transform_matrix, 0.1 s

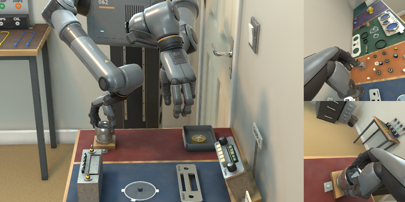R 498 28 868, 0 1 -100, -52 -86 -1, 51, tips 17 13 124, 27 80 125, 6 80 125, -14 42 57. L 776 293 1097, 0 0 -100, -82 -57 0, 54, tips 16 -12 124, 27 -82 124, 6 -82 124, -13 -40 67. Camera 1886 454 1631, -89 -17 -42, -19 98 0
right matrix: 0.855 -0.518 0.000 0.498 -0.518 -0.855 0.014 0.028 -0.007 -0.012 -1.000 0.868; gripper: 0.051; thumb: 0.017 0.013 0.124; index: 0.027 0.080 0.125; middle: 0.006 0.080 0.125; ring: -0.014 0.042 0.057
left matrix: 0.567 -0.824 -0.002 0.776 -0.824 -0.567 -0.001 0.293 0.000 0.002 -1.000 1.097; gripper: 0.054; thumb: 0.016 -0.012 0.124; index: 0.027 -0.082 0.124; middle: 0.006 -0.082 0.124; ring: -0.013 -0.040 0.067

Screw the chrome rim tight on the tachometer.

right matrix: 0.536 -0.844 0.001 0.498 -0.844 -0.536 0.020 0.028 -0.016 -0.011 -1.000 0.867; gripper: 0.036; thumb: 0.020 0.049 0.115; index: 0.025 0.060 0.122; middle: 0.006 0.061 0.120; ring: -0.013 0.042 0.058
left matrix: 0.567 -0.824 -0.002 0.776 -0.824 -0.567 -0.002 0.294 0.000 0.003 -1.000 1.097; thumb: 0.017 -0.011 0.124; ring: -0.013 -0.040 0.066
